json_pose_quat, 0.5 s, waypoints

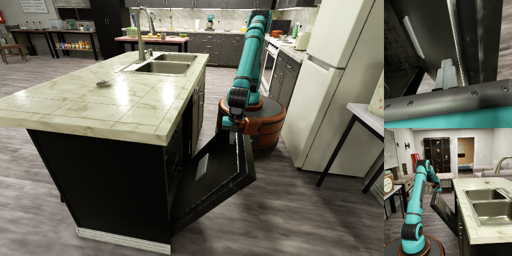R 758 500 612, -1 0 -100, -72 69 0, 0. Camera 1331 1001 1131, -48 -71 -52, -83 55 2
{"arm": {"position": [0.758, 0.500, 0.612], "rotation": [0.003, 0.393, -0.919, -0.001], "gripper": 0.000}}

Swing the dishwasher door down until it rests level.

{"arm": {"position": [0.689, 0.565, 0.543]}}
